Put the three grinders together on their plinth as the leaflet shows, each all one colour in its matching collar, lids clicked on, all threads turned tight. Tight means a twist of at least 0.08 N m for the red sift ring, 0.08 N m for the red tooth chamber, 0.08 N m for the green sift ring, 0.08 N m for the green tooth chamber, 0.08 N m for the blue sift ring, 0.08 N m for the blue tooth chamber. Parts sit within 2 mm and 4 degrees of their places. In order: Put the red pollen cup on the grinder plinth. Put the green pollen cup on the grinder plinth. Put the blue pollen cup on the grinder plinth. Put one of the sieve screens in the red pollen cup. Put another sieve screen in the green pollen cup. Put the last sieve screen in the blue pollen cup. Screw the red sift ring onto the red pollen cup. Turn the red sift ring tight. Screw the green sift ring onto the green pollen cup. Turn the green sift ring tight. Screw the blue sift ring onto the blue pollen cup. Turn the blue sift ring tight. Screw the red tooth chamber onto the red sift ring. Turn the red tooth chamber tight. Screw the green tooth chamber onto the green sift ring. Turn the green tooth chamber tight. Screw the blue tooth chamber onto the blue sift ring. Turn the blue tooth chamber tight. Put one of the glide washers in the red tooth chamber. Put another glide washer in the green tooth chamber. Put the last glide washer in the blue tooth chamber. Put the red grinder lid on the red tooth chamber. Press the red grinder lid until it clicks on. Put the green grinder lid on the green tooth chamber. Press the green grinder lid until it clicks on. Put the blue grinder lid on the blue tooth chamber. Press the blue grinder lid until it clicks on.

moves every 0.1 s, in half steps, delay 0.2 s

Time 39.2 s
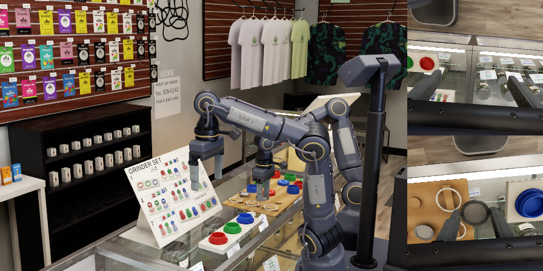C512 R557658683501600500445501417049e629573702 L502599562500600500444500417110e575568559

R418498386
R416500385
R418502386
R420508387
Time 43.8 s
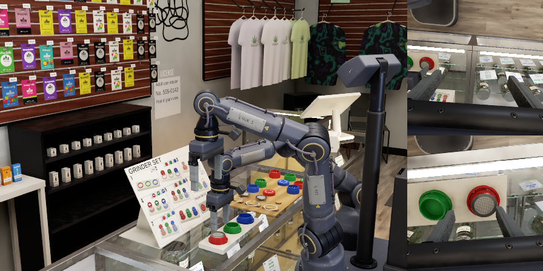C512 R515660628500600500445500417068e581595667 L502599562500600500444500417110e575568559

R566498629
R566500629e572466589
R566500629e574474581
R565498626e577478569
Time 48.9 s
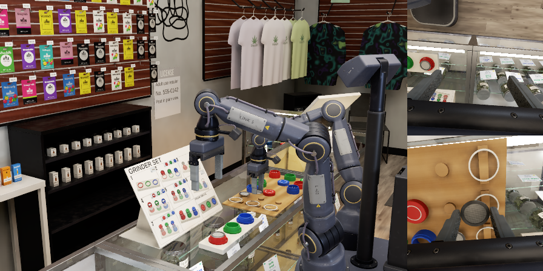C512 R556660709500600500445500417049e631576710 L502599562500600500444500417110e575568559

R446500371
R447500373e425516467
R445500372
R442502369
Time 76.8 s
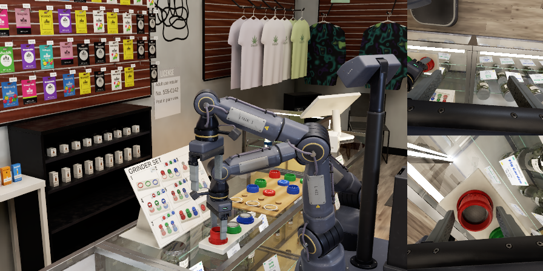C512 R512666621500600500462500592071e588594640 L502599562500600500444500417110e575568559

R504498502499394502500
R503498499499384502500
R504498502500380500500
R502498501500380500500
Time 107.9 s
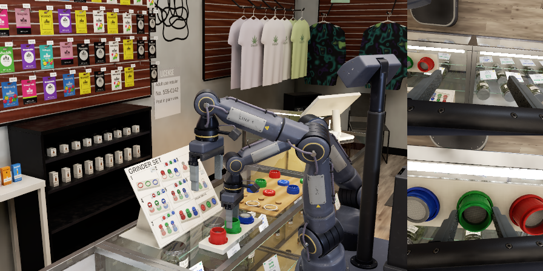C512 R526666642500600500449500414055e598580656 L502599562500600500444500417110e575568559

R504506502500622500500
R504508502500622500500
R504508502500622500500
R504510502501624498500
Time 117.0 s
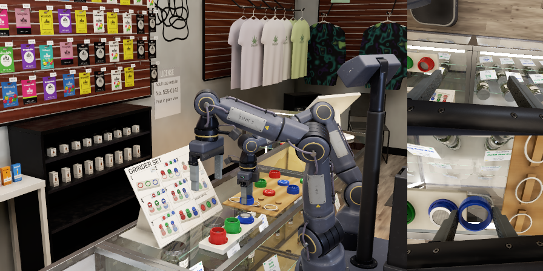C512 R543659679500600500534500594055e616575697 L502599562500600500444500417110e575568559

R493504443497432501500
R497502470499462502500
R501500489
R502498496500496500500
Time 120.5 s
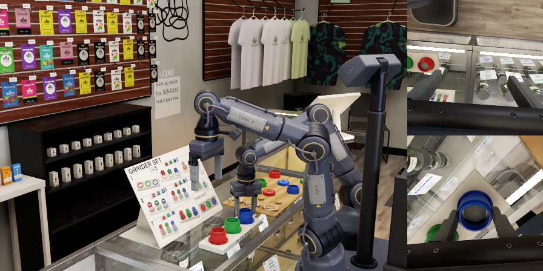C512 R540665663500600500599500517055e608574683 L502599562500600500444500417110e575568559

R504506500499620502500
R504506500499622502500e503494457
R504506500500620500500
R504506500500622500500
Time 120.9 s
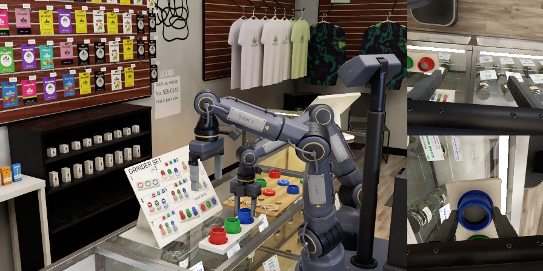C512 R540665663500600500578500438055e609573677 L502599562500600500444500417110e575568559

R504506500500620500500
R504506500500620500500
R504506500500620500500
R504506500500620500500
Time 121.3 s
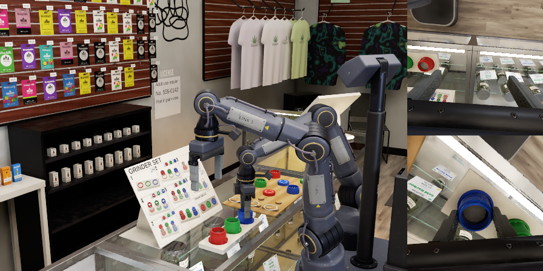C512 R539666663500600500504500400055e610572669 L502599562500600500444500417110e575568559

R505506498500618500500e498504450
R505506498500618500500
R505506498500620500500
R505506498498622499500
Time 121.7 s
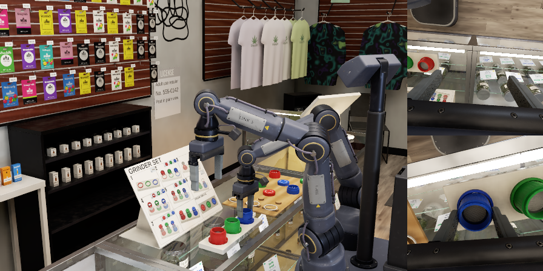C512 R539666663500600500435500424055e610572661 L502599562500600500444500417110e575568559

R505506498498620499500
R505506498500618500500
R505506498500620500500e493518443
R504506497500620500500
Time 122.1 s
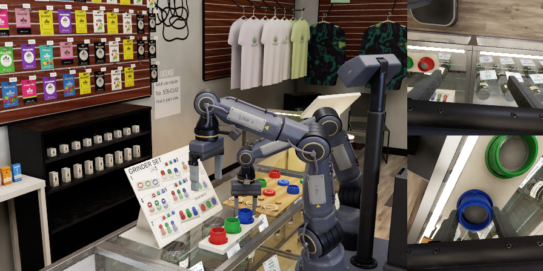C512 R540666663500600500400500509055e610573652 L502599562500600500444500417110e575568559

R504506497500622500500
R504506497500616500500
R504506497500598500500
R503506499500576500500
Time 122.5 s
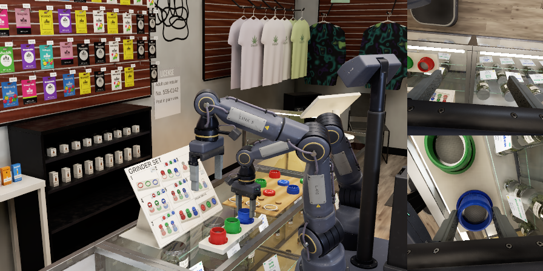C512 R540666663500600500440500580055e609577641 L502599562500600500444500417110e575568559

R503506499500544500500
hold
hold
hold
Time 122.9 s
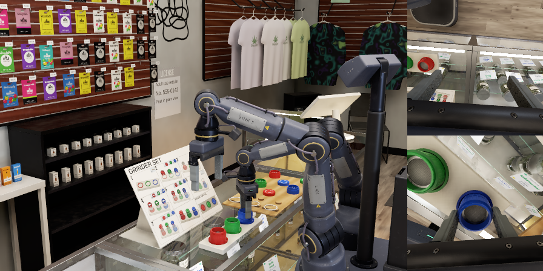C512 R540666663500600500481500598055e608580635 L502599562500600500444500417110e575568559

R503502499500500500516
R503500499
hold
R503500499500496500500
R504498500500474500500
R504498502499446502500
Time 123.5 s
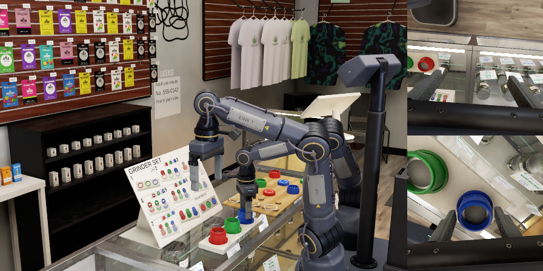C512 R540666663500600501481500598070e608580634 L502599562500600500444500417110e575568559

R504498502499416502500e505484531
R502498501500396500500
R503498499500382500500
R502498501500382500500
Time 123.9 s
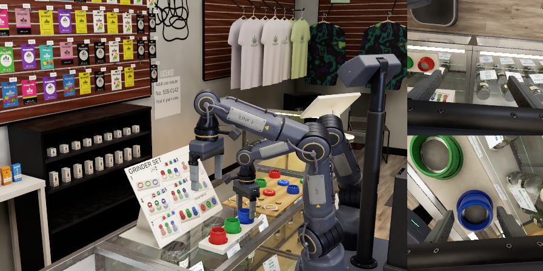C512 R540666663500600500441500581071e609578638 L502599562500600500444500417110e575568559

R502498501500380500500
R502498501500382500500
R503500499500382500500
R503500499500378500500
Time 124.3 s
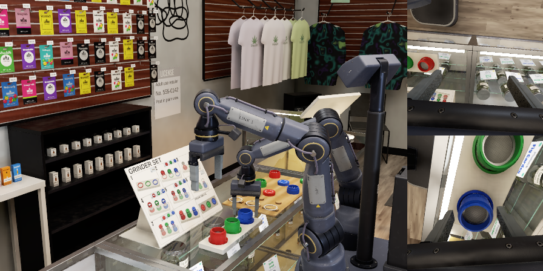C512 R540666663500600500401500510071e610574649 L502599562500600500444500417110e575568559

R502498501500382500500e498494539
R502498501500382500500
R503500499500380500500
R504500500500380500500
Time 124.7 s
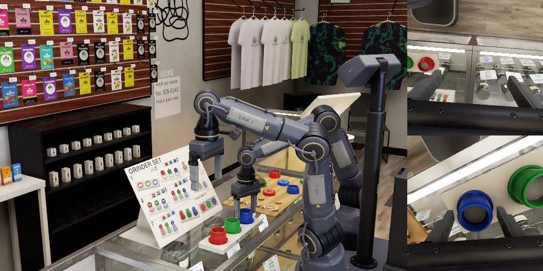C512 R540666663500600500427500432071e610572658 L502599562500600500444500417110e575568559

R504498502500382500500
R504498502500382500500
R503498499500380500500
R503500499500384500500e497504530
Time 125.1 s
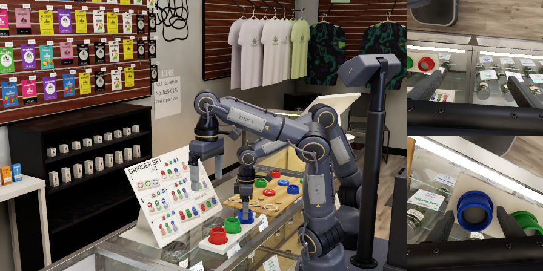C512 R540666663500600500504500400071e610571667 L502599562500600500444500417110e575568559

R503498499500380500500
R504498500500382500500
R504498502500380500500
R504500502500380500500
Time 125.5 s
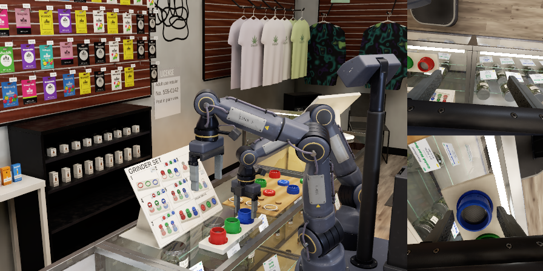C512 R540666663500600500577500436071e609572674 L502599562500600500444500417110e575568559

R502500501500382500500
R504500500500380500500
R504498500500382500500e496508527
R504498500500380500500
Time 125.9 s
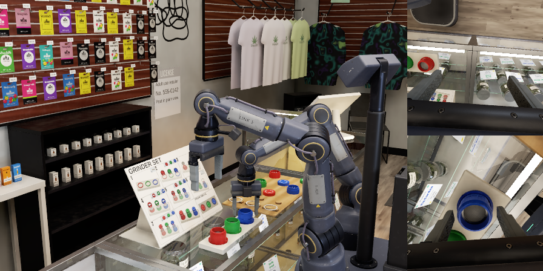C512 R540666663500600500599500515071e608574682 L502599562500600500444500417110e575568559

R502498501500380500500
R502500501500382500500
R502500501500382500500
R504500502500384500500
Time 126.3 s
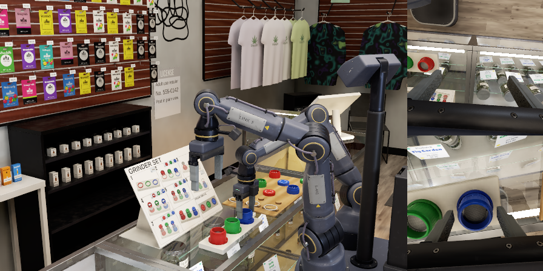C512 R540666663500600500554499584071e607576688 L502599562500600500444500417110e575568559

R504498502500402500500
R504498502500426500500
R503500499498458499500
hold
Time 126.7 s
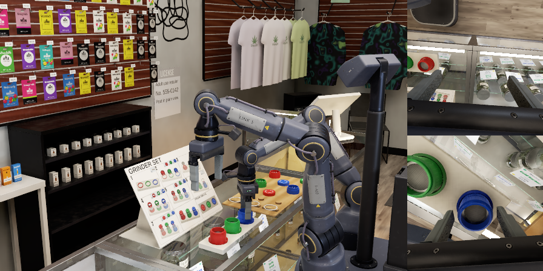C512 R540666663500600501482499598071e606579694 L502599562500600500444500417110e575568559

hold
R504498502
R504498502499500502460
R504498502499500502460
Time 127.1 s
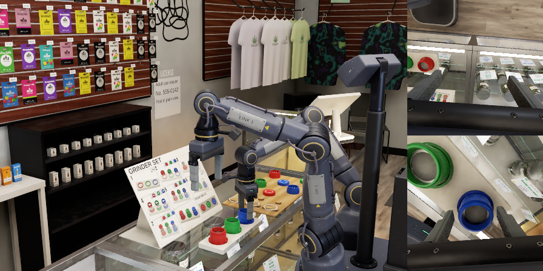C512 R540666663501600500470500595071e605580696 L502599562500600500444500417110e575568559

R502498501500500500460
hold
hold
R504498500502500501460
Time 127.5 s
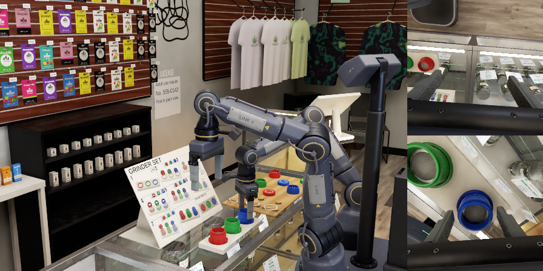C512 R540666663500600500470500595067e606580696 L502599562500600500444500417110e575568559

R504498500502500501490
R504498500500500500490
R502500501500500500490
R502502501
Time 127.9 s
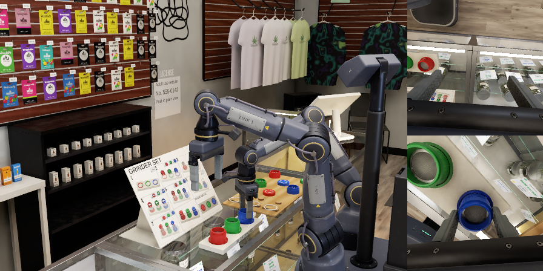C512 R540666663500600501470500595055e606580696 L502599562500600500444500417110e575568559

R502504501499504502500
R502506501499526502500
R502506501500554500500e504492479
R502506501500586500500
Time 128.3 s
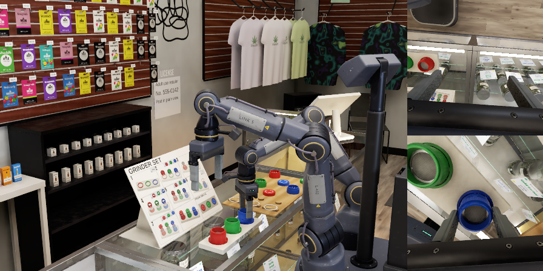C512 R540666663500600500472500596055e606580696 L502599562500600500444500417110e575568559

R502506501500608500500
R502506501500620500500
R502506501500620500500
R502506501500622500500
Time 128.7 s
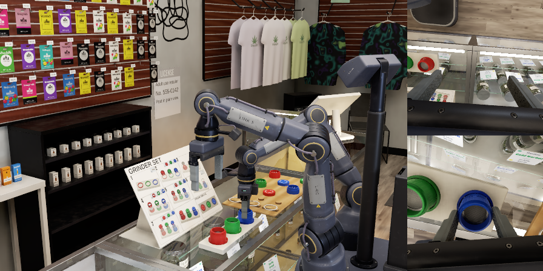C512 R540666663500600500533500594055e607577691 L502599562500600500444500417110e575568559

R502506501500620500500
R502506501500624500500
R502506501500622500500
R502506501500620500500e500490460
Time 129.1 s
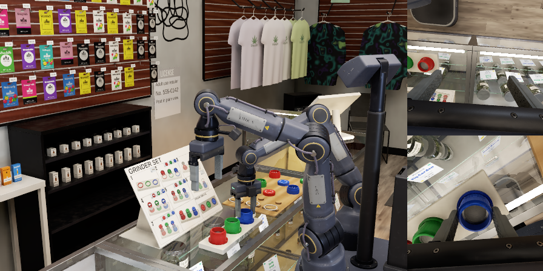C512 R540666663500600500593500537055e608575685 L502599562500600500444500417110e575568559

R502506501500618500500
R502506501500620500500
R502506501500620500500
R502506501500622500500
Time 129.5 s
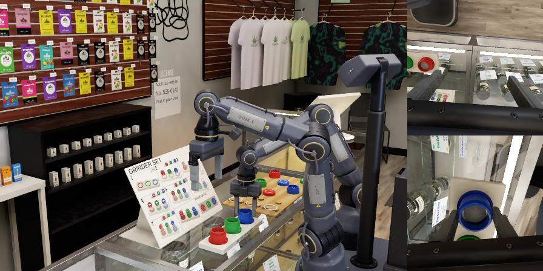C512 R540666663500600500589500455055e609573678 L502599562500600500444500417110e575568559

R502506501500622500500
R502506501500620500500e500498455
R503506499500622500500
R503506499500620500500
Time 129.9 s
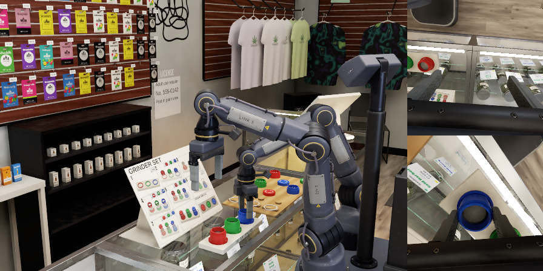C512 R540666663500600500525500403055e609572671 L502599562500600500444500417110e575568559

R503506499499622502500
R503506499499622502500
R503506499500620500500
R503506499500620500500e496510449
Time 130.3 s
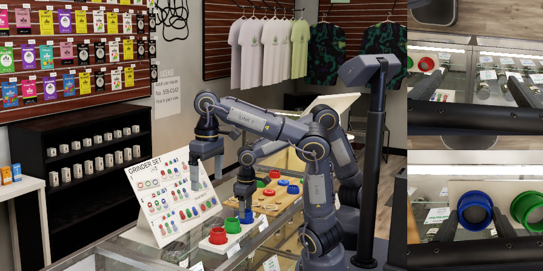C512 R540666663500600500444500417055e610572662 L502599562500600500444500417110e575568559

R503506499499622502500
R503508499499620502500
R503508499500622500500
R503510499500622500500e492518445
